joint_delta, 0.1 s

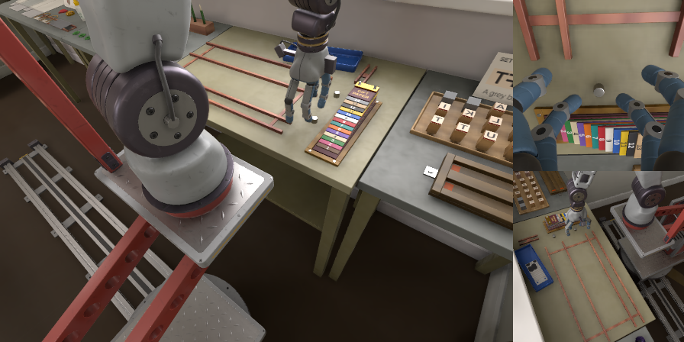R joints 12 19 143 0 18 -12, 628 -72 823, 0 0 -100, 100 0 0, 95, tips 18 -57 148, 18 54 147, -18 29 151, -18 -29 151. Torso joints 351. Base. Camera 175 -313 1225, 43 44 -78, 60 -79 -11

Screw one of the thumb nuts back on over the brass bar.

R500500500500500500491t500507500i500498500m500497499r500504499 B500500500
